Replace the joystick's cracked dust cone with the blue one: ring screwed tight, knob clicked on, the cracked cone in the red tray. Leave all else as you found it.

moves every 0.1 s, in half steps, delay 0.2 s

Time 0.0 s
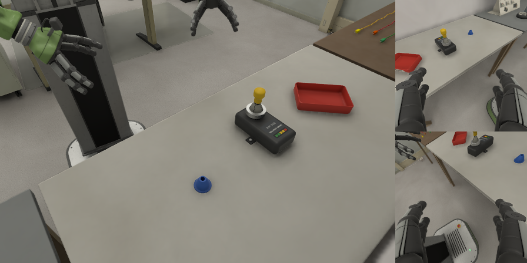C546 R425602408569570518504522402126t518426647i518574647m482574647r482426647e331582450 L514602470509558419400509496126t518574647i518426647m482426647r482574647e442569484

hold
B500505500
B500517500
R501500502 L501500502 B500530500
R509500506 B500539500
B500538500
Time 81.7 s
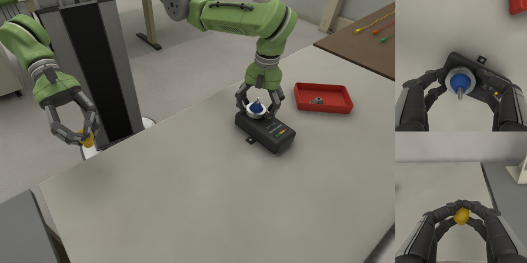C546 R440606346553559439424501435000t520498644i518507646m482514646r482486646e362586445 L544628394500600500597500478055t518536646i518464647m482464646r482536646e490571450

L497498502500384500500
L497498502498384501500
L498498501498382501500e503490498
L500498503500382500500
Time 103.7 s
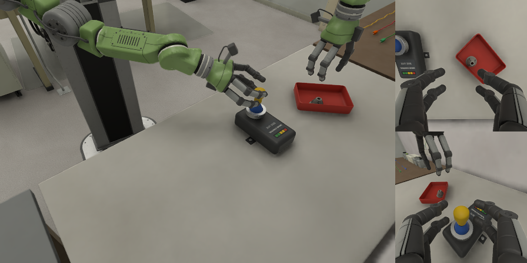C546 R542611394591541490489500401048t519468646i518532646m482532646r482468646e412578425 L592605411500600500580500560060t519538646i518462646m482462646r482538646e524531449

R479446461502514506500
R476456436501516509500
R474460415503520510500
R474466408503520510500
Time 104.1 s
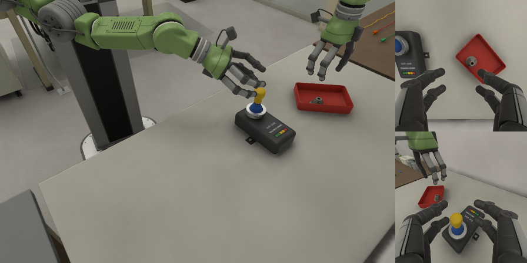C546 R539600390588544484482501402048t519468646i518532646m482532646r482468646e410575425 L592605411500600500580500560060t519538646i518462646m482462646r482538646e524531449

R475470413501520509500
R479476436502516506500
R485484459501510504500
R492490481500504503500
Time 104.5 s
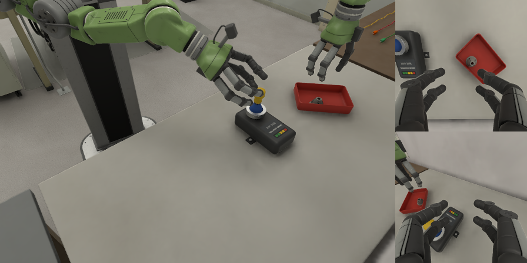C546 R534593370582551472468500405048t519468646i518532646m482532646r482468646e412569420 L592606411500600500580500560060t519538646i518462646m482462646r482538646e524531449

hold
hold
hold
hold
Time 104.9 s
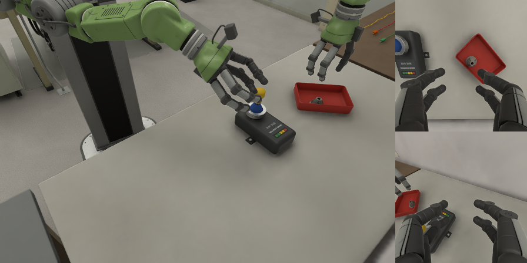C546 R532591365579553469464500407048t519468646i518532646m482532646r482468646e413568418 L592605411500600500580500560060t519538646i518462646m482462646r482538646e524531449

hold
R497500502
hold
hold
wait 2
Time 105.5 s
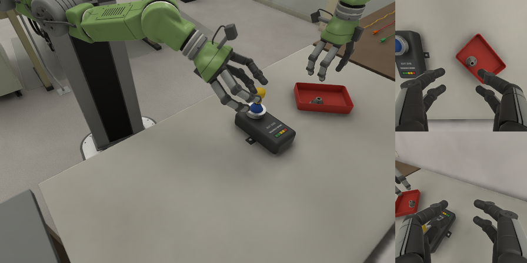C546 R532591365579553469464500407048t519468646i518532646m482532646r482468646e413568418 L592605411500600500580500560060t519538646i518462646m482462646r482538646e524531449

hold
hold
hold
hold
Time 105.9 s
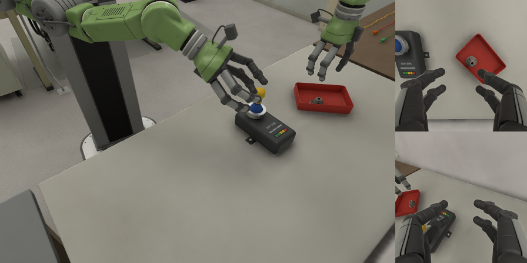C546 R532591365579553469464500407048t519468646i518532646m482532646r482468646e413568418 L592605411500600500580500560060t519538646i518462646m482462646r482538646e524531449

hold
hold
hold
hold
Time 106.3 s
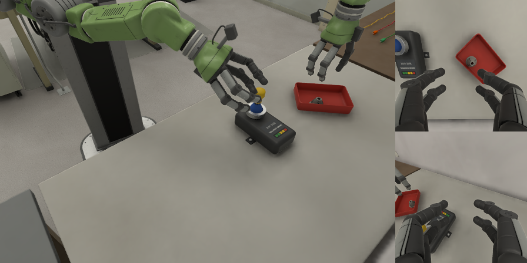C546 R532591365579553469464500407048t519468646i518532646m482532646r482468646e413568418 L592605411500600500580500560060t519538646i518462646m482462646r482538646e524531449

done
